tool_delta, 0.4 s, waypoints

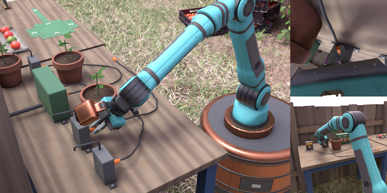R -200 812 991, -67 73 9, 45 50 -74, 13. Camera 1661, -1 57 82, 100 2 0

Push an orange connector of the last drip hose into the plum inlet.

R493500505500499500488
